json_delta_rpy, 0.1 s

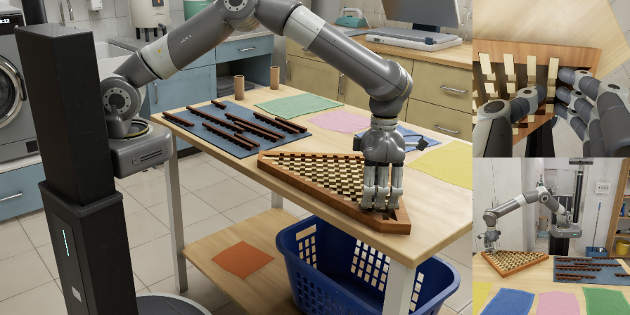R 349 -609 53, -8 -6 -100, -79 -61 10, 14, tips 0 -20 176, 30 19 178, 0 17 178, -30 16 178. Base. Camera -572 -1050 612, 65 64 -42, 70 -72 -2

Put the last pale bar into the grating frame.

{"arm": {"grip": 0.13, "thumb": {"thumb_x": 0.0, "thumb_y": -1.8, "thumb_z": -0.2}, "ring": {"ring_x": 0.0, "ring_y": 1.5, "ring_z": 0.4}}}
